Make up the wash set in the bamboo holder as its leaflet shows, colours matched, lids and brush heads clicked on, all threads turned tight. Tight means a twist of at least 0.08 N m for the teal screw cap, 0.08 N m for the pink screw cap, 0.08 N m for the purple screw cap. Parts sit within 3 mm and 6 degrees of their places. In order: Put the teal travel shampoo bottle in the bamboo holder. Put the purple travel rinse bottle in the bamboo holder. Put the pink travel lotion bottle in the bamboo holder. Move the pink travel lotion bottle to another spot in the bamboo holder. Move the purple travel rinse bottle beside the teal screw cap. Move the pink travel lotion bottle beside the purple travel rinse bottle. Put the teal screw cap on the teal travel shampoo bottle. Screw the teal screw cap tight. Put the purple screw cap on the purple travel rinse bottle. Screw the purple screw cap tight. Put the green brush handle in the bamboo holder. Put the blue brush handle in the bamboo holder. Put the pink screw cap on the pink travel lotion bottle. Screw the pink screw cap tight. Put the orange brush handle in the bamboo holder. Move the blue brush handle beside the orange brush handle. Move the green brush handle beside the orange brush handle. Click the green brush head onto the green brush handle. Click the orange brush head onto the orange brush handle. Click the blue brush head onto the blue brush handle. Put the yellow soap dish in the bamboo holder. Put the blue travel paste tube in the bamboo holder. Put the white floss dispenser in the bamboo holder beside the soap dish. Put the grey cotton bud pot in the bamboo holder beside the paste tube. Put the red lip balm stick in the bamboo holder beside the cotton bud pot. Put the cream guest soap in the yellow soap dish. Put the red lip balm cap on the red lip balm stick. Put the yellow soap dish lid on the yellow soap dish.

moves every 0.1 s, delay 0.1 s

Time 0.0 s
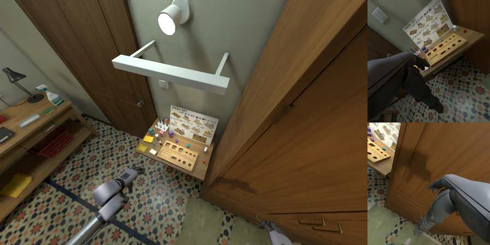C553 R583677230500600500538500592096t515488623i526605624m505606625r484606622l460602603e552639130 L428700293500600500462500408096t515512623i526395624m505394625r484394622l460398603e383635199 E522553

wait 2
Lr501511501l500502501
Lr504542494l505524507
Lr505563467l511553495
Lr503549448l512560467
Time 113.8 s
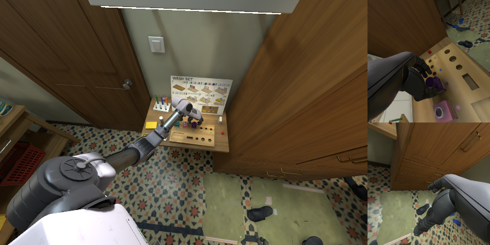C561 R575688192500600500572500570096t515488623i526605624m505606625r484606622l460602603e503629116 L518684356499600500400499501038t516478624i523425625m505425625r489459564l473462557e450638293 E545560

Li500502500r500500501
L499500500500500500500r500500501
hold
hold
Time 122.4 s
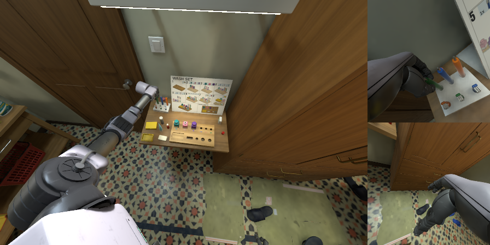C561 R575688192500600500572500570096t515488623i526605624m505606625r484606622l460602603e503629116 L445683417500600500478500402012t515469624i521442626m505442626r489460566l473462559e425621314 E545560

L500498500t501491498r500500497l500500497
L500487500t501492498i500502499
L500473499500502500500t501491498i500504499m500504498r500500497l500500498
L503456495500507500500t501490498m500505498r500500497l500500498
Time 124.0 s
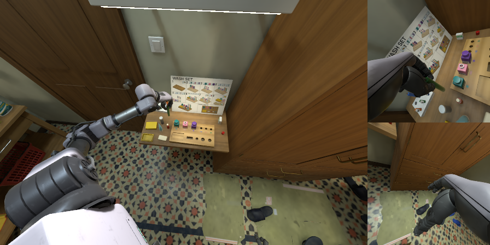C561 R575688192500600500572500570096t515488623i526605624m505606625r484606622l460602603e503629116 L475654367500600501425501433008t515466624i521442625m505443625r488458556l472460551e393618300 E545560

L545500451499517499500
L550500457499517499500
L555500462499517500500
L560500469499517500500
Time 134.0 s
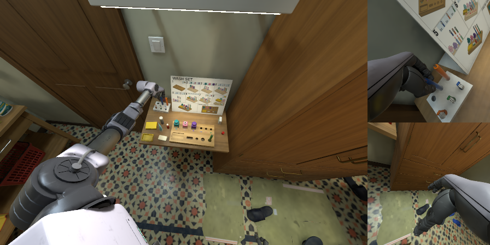C561 R575688192500600500572500570096t515488623i526605624m505606625r484606622l460602603e503629116 L455683415500600500441500419011t515470625i521444626m505444626r489460566l473462559e429618317 E545560

L500498500t502484495i500505498m500505497
L500488500t501486496i499506498r500500497l500500498
L500474499500501500500t501487496m500506497r500500497l500500498
L502459496500503500500l500500498
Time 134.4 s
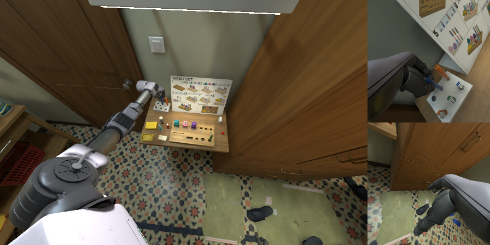C561 R575688192500600500572500570096t515488623i526605624m505606625r484606622l460602603e503629116 L455682414500600500441501419008t515466624i521443625m505443625r489460563l473462556e427618317 E545560

L506449489500505500500t501488496i499507497m500507497r500500497l500500498
L513451476500507500500
L521458463499508500500r500499497l500499498
L527473452499508499500
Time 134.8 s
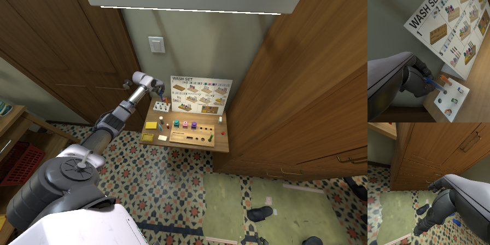C561 R575688192500600500572500570096t515488623i526605624m505606625r484606622l460602603e503629116 L457663410500600502437501423008t515466624i521443625m505443625r489460559l473462554e414617315 E545560

L531483447499508499500
L531494444498507499500r500499499l500499499
L532498444499507499500
L534500444499508499500
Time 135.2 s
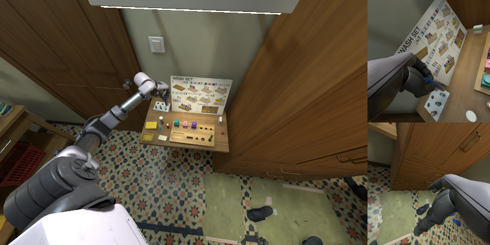C561 R575688192500600500572500570096t515488623i526605624m505606625r484606622l460602603e503629116 L469655389500600501429501430008t515466624i521443625m505443625r488459557l473461552e402617308 E545560

L535501446499508499500r500499499l500499499
L537501448499508499500
L540501448499508499500
L544500453499507500500
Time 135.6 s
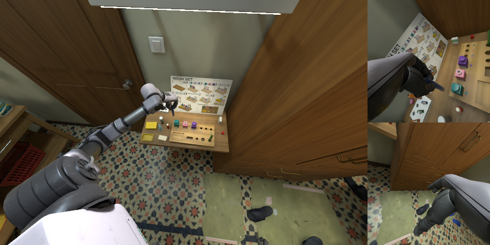C561 R575688192500600500572500570096t515488623i526605624m505606625r484606622l460602603e503629116 L483655367501600501422501438008t515466624i521443625m505443625r488457556l472460551e404627299 E545560

L547500456499507500500
L550500460499508500500
L551503463499508500500
L551512467499507500500
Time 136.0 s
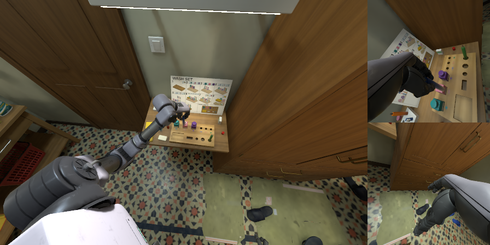C561 R575688192500600500572500570096t515488623i526605624m505606625r484606622l460602603e503629116 L501655348502600501415502447008t515466624i521443625m505443625r488457556l472460551e429643284 E545560

L548522469500507500500
L536533477500507500500
L522539486500506500500
L509535494500504500500
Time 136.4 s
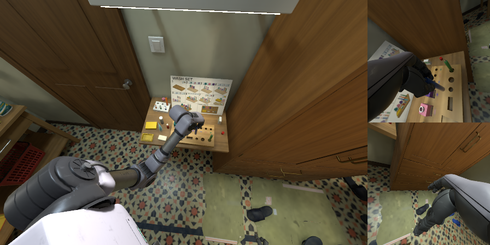C561 R575688192500600500572500570096t515488623i526605624m505606625r484606622l460602603e502629116 L520663335502600500410501456008t515466624i521443625m505443625r488457556l472460551e454647267 E545560

L503526498
L500515499500501499500
L500507500
hold
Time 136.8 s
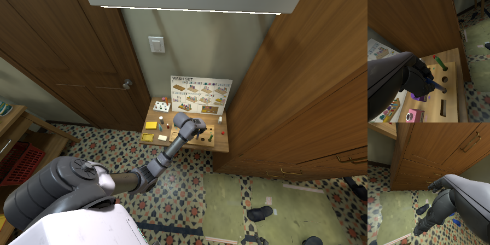C561 R575688192500600500572500570096t515488623i526605624m505606625r484606622l460602603e503629116 L523675333502600499409501459008t515466624i521443625m505443625r488457556l472460551e454647263 E545560

hold
hold
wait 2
L500501500501500501500
L499503499501500502500
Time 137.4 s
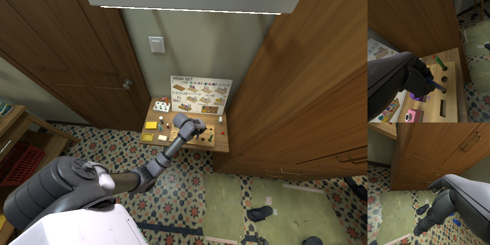C561 R575688192500600500572500570096t515488623i526605624m505606625r484606622l460602603e503629116 L523675333502600499409502459008t515466624i521443625m505443625r488457556l472460551e454647263 E545560

L499505499501500502500
L499506500501500501500
L500506500
L500506500
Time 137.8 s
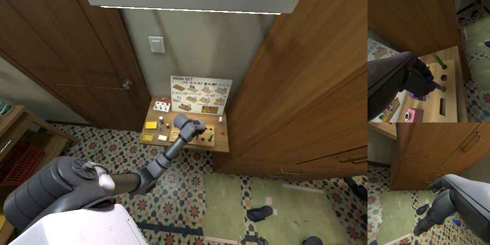C561 R575688192500600500572500570096t515488623i526605624m505606625r484606622l460602603e503629116 L523677333500600501409500459008t515466624i521443625m505443625r488457556l472460551e454647262 E545560

L500506500t500488496i500506498
L500505500
L500505500
L500505500
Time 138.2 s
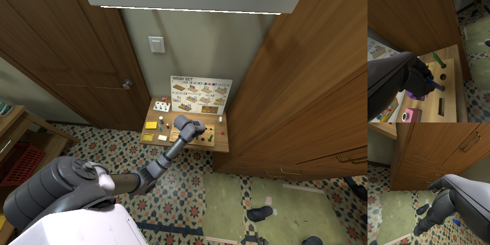C561 R575688192500600500572500570096t515488623i526605624m505606625r484606622l460602603e503629116 L523679333500600501409501459008t515466624i521443625m505443625r488457556l472460551e454648261 E545560

L500505500
L500505500
L500506500
L500506500
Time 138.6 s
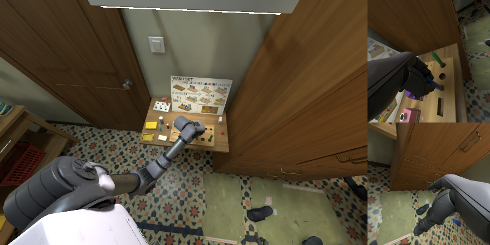C561 R575688192500600500572500570096t515488623i526605624m505606625r484606622l460602603e503629116 L523681333500600501409500459008t515466624i521443625m505443625r488457556l472460551e454648261 E545560

L500504500
L500502500
hold
hold
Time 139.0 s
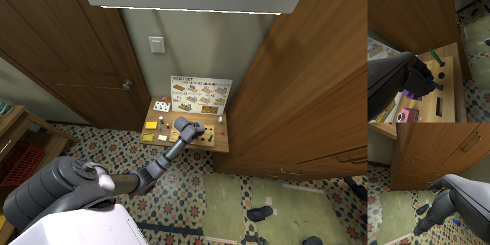C561 R575688192500600500572500570096t515488623i526605624m505606625r484606622l460602603e503629116 L523683333500600501409501459009t515466624i521443625m505442625r488457556l472460551e453648261 E545560

Lt500493498i500504499m500504498
Lt500499500i500501500m500501500
Lt500501500i500499500m500499500
hold
Lt500501500i500499500m500499500
Li500499500m500499500
Lt500504500i500495500m500495500
Lt500505500i501493500m500492500r500502504l500502504
Lm500494500r500503506l501502505
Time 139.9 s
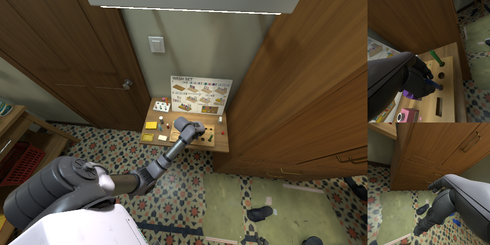C561 R575688192500600500572500570096t515488623i526605624m505606625r484606622l460602603e503629116 L523683333500600501409501459017t514470624i522439625m505438625r488457556l472460551e453648261 E545560

Lt500501500r500503507l501502506
L500498500r500501506l500501504
L500489500l500500503
L500477500r500499502
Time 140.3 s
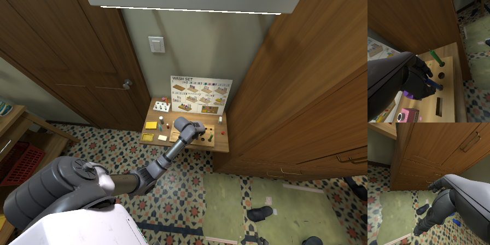C561 R575688192500600500572500570096t515488623i526605624m505606625r484606622l460602603e503629116 L523683333500600501409500459024t514472624i522434625m505434625r489461564l473463558e453648261 E545560

L500465500l500500501
L500460500r500500501
L500464500
L500472500
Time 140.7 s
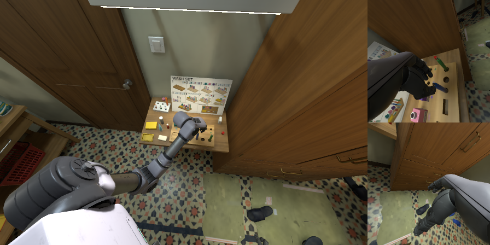C561 R575688192500600500572500570096t515488623i526605624m505606625r484606622l460602603e503629116 L523668333500600502409501459024t514472624i522434625m505434625r489460566l473462559e456647262 E545560

L500485500
hold
hold
hold
Lt500501501i500498501m500501500
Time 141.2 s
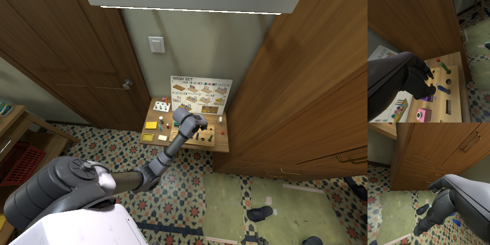C561 R575688192500600500572500570096t515488623i526605624m505606625r484606622l460602603e503629116 L523663333500600501409501459024t514472624i522434625m505434625r489460566l473462559e458646264 E545560

Lt500509502i501489503m500507496
Lt500523502i502476502m500519478
Lt501533499i503471499m500520461
Lt501529497i503474497m500513462
Lt501518497m500504476
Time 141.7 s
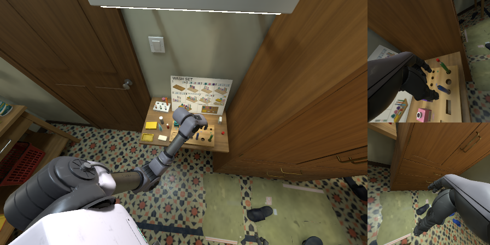C561 R575688192500600500572500570096t515488623i526605624m505606625r484606622l460602603e503629116 L523663333500600501409501459047t515494626i524411628m505453601r489460566l473463559e458646264 E545560

Lt500508498
Lm500500494
hold
L495499504503502500500t500493501i500503501
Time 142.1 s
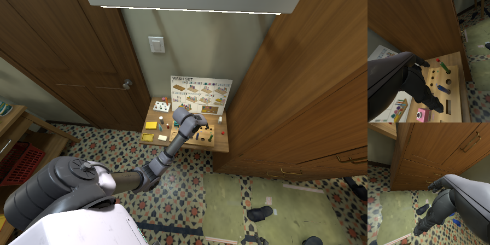C561 R575688192500600500572500570096t515488623i526605624m505606625r484606622l460602603e503629116 L523663333500600501409501459070t515512623i526396625m505457577r489460566l473463559e458646264 E545560

L487497512507505500500t500489502i500507501
L474495523514511501500t500487501i499510501
L463494533521516501500t500488500i499510500
L457493538525519501500t500490500i499509500
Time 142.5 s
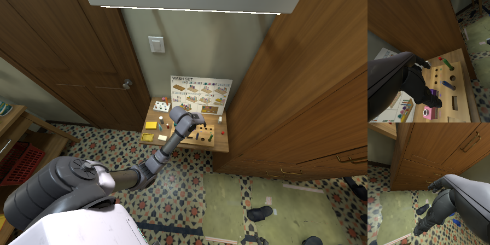C561 R575688192500600500572500570096t515488623i526605624m505606625r484606622l460602603e503629116 L518662338500599511406504467056t515501625i525404626m505457575r489460566l473463559e451647268 E545560

L458493537524518501500t499490500i499509500
L465494532520516501500t500490500i499510500
L474496524515512501500t500489500i499509500
L484498515509507500500t500491500i499509500
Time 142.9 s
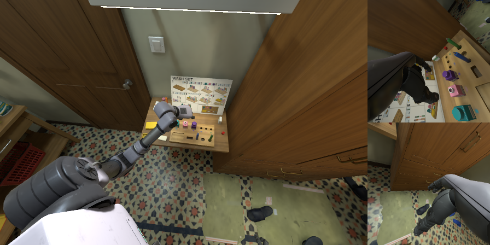C561 R575688192500600500572500570096t515488623i526605624m505606625r484606622l460602603e503629116 L502659354505591542401509494037t515488625i524416626m505457575r489460566l473463559e423643280 E545560

L493499506t500499500i500504500
Lt500500499i500505500
L500500499501500500500t500502499i500503499
Lt500496500i499507499m500500499r500500499
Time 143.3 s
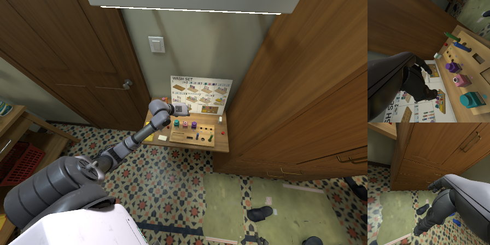C561 R575688192500600500572500570096t515488623i526605624m505606625r484606622l460602603e503629116 L497658359508587549400509501027t515482624i523424626m505457575r489460566l473463559e414640284 E545560

L500501500500500500500t500500501i500502500r500499500
B500503500
Lt500499500r500500501 B499512500
B498525499
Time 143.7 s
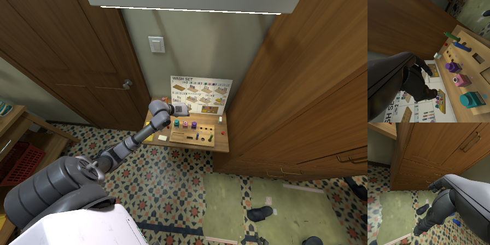C561 R575688192500600500572500570096t515488623i526605624m505606625r484606622l460602603e503629116 L497658359508587549400509501024t515482625i523428626m505457574r489460566l473463559e414640284 E545560

Lm500500501 B497539499
B496549499
L499499501 B496558499
B496564499
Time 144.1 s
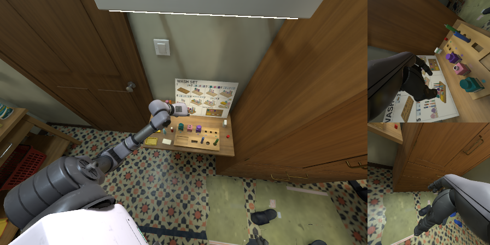C561 R581695195500600500571500571096t515488623i526605624m505606625r484606622l460602603e509636118 L501665361508587550400509499023t515480624i523428626m505457574r489460567l473463559e418647285 E545560

B495567499
B495565499
B496562498
B496556498
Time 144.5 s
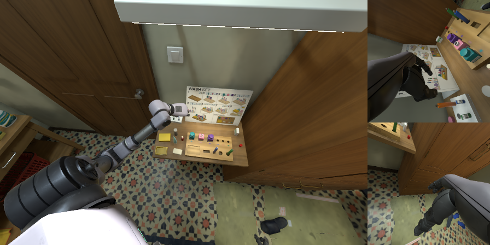C559 R576689200500600500571500570096t515488623i526605624m505606625r484606622l460602603e504630123 L497660366508587549400509500023t515480624i523428626m505457575r489460567l473463559e414641290 E545560

B497547499
B497535500
B499522500
hold
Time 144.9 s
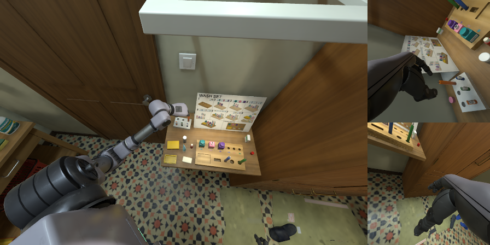C560 R575692193500600500571500570096t515488623i526605624m505606625r484606622l460602603e504633116 L496662359508587549400509500023t515480624i523428626m505457575r489460567l473463559e414644283 E545560

hold
hold
hold
hold
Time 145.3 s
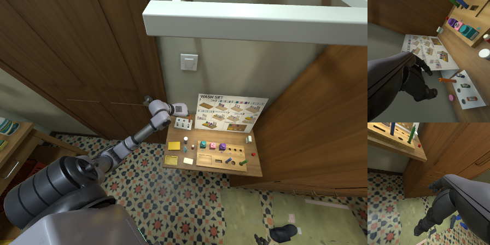C560 R578693195500600500571500571096t515488623i526605624m505606625r484606622l460602603e507634119 L499664361508587549400509500023t515480624i523428626m505457575r489460567l473463559e416645285 E545560

hold
hold
L497503510502501500500
L493506522504502499500
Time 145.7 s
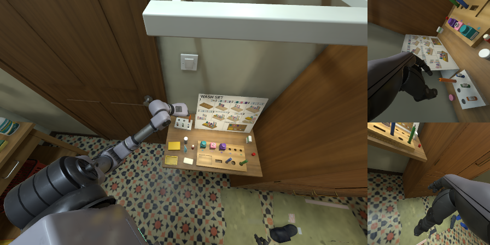C559 R578693196500600500571500571096t515488623i526605624m505606625r484606622l460602603e507634119 L498663361508587549400509500023t515480624i523428626m505457575r489460567l473463559e416645285 E545560

L490509533507504498500
L490513537508505498500
L491518539509505498500
L493522537509505498500
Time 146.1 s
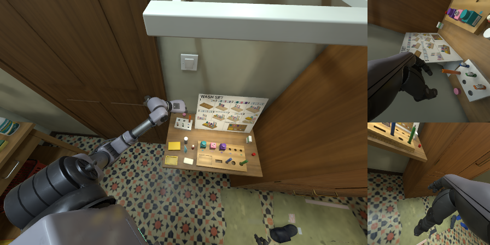C559 R578693196500600500571500571096t515488623i526605624m505606625r484606622l460602603e507634119 L495667373512582556401511505023t515480624i523428626m505457575r489460567l473463559e412641291 E545560

L497528531509505498500
L502535524508505498500
L507540517506503499500
L509541513504502499500
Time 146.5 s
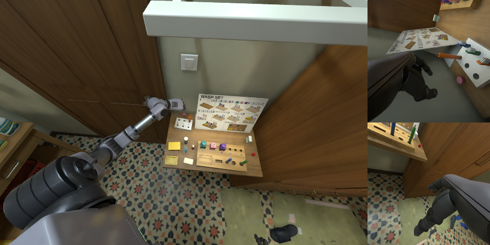C559 R578693196500600500571500571096t515488623i526605624m505606625r484606622l460602603e507634119 L494678387518575564402512514023t515480624i523428626m505457575r489460567l473463559e416640295 E545560

L510542509
L509540505
L507533502501500500500
L505524501
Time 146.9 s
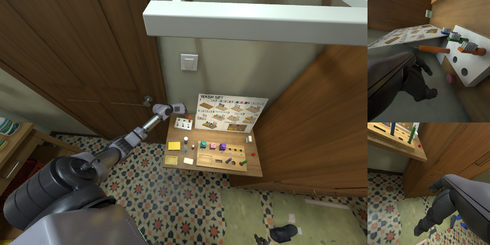C559 R578693196500600500571500570096t515488623i526605624m505606625r484606622l460602603e507634119 L498695391520572566402513516023t515480624i523428626m505457575r489460567l473463559e427643296 E545560

L502514501
L501506501
hold
hold
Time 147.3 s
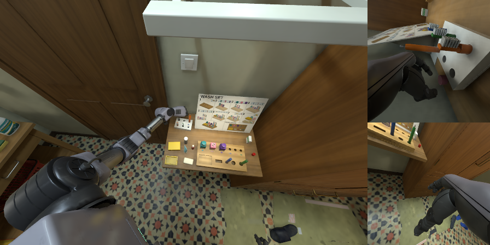C559 R578693196500600500571500571096t515488623i526605624m505606625r484606622l460602603e507634119 L499702392520572567402513516023t515480624i523428626m505457575r489460567l473463559e432643297 E545560

hold
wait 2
L503505501
L506509501
L506511501
